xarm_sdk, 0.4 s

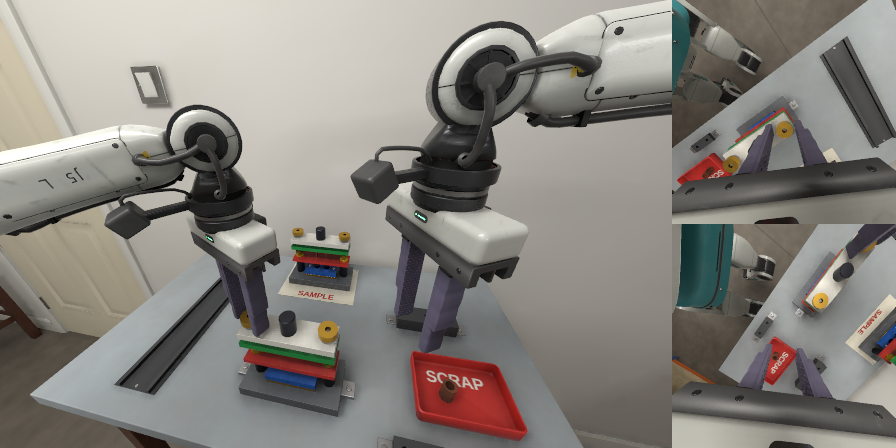R 330 -163 193, 0 0 -100, 100 9 0, 44. L 427 56 149, 0 0 -100, 77 64 0, 40. Base. Camera 159 -20 434, 87 -20 -45, -22 -98 0
right.set_servo_cartesian([330.5, -163.4, 192.8, -179.9, -0.2, 94.9])
right.set_gripper_position(291)
left.set_servo_cartesian([427.3, 56.0, 149.2, 179.9, 0.0, 129.6])
left.set_gripper_position(265)
base.move(0.0, 0.0, 0.0)

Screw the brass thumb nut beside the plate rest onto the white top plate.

right.set_servo_cartesian([330.4, -163.2, 192.8, -179.9, -0.2, 94.9])
left.set_servo_cartesian([427.4, 56.9, 149.1, 179.9, 0.0, 159.4])
base.move(-0.1, 0.0, 0.0)
